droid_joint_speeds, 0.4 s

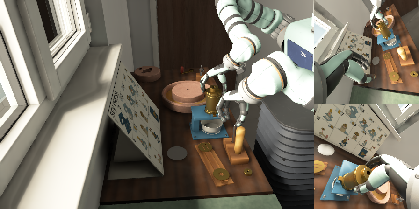R joints 128 27 -95 105 117 -107 163, 452 46 190, 0 1 -100, 91 -42 0, 65, tips 12 0 104, 18 78 105, 3 78 105. L joints 41 90 -7 107 139 -89 3, 467 331 252, 0 0 -100, -58 82 0, 25, tips 13 -20 104, 18 -58 105, 3 -58 105. Torso joints 184. Base. Camera 668 903 661, 0 -86 -52, -100 3 -5

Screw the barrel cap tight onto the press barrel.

[-0.31, 0.26, 0.30, 0.30, -0.54, 0.13, -0.74, 0.20, 0.001, 0.003, 0.000, 0.000, 0.000, 0.000, 0.002, -0.002, 0.000, 0.02, 0.01, 0.00, 0.00, 0.01, -0.01, 0.01, 0.69, 0.000, 0.000, 0.000, 0.000, 0.000, 0.000, 0.000, 0.000, 0.000, -0.005, 0.000, 0.000, 0.000]
